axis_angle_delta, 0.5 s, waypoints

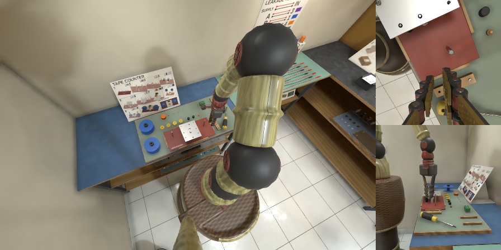R 376 -210 915, 0 1 -100, 89 -46 0, 15. Camera 33 158 1728, 43 -23 -87, -47 -88 0

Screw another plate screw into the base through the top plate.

position: 1.1 -6.2 -4.2; rotation: -0.04 0.00 1.00 14.2
